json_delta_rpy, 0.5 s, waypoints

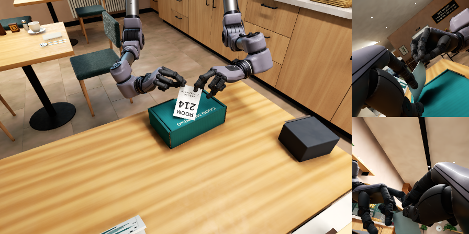R 629 7 167, 26 93 -27, 29 19 94, 0, tips 15 45 124, 21 55 126, 5 57 125, -12 41 60, -27 39 54. L 643 89 138, 28 -61 -74, -32 67 -67, 42, tips 15 -23 125, 22 -60 126, 5 -99 125, -11 -41 66, -27 -38 60. Base. Camera 1262 12 567, -75 -4 -66, -1 100 -4

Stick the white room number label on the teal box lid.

{"right": {"position": {"x": 0.0, "y": 0.0, "z": 0.1}, "thumb": {"thumb_x": 1.0, "thumb_y": 1.4, "thumb_z": -0.4}, "index": {"index_x": -0.1, "index_y": -3.3, "index_z": -1.3}, "middle": {"middle_x": 0.0, "middle_y": 0.4, "middle_z": -0.1}, "ring": {"ring_x": 0.0, "ring_y": 0.0, "ring_z": 0.2}, "little": {"little_x": -0.3, "little_y": -0.1, "little_z": 0.1}}, "left": {"grip": 0.32, "thumb": {"thumb_x": 0.0, "thumb_y": -6.9, "thumb_z": 0.0}, "index": {"index_x": -0.4, "index_y": 9.1, "index_z": -0.6}, "middle": {"middle_x": 0.0, "middle_y": 0.1, "middle_z": 0.1}, "ring": {"ring_x": 0.0, "ring_y": 0.0, "ring_z": 0.1}, "little": {"little_x": 0.0, "little_y": 0.0, "little_z": 0.1}}}
